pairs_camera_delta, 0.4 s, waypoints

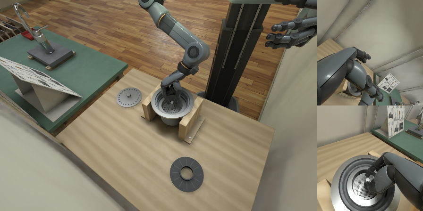R 55 -23 688, 10 87 48, -97 -3 25, 7, tips 16 27 124, 24 57 125, 6 45 63, -14 43 56. L 293 -223 386, -91 -22 35, 33 -89 32, 96, tips 17 13 122, 29 -106 124, 6 -107 125, -18 -107 121. Camera 1434, -7 -60 -80

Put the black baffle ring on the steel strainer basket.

R: position x=+2 y=-5 z=-67 rotation rx=-0.5 ry=-1.2 rz=-0.1 grip=+25 thumb thumb_x=+1 thumb_y=-19 thumb_z=+0 index index_x=+2 index_y=+22 index_z=+0 middle middle_x=+0 middle_y=-1 middle_z=+10 ring ring_x=+0 ring_y=-3 ring_z=+8 | L: position x=+0 y=+0 z=+0
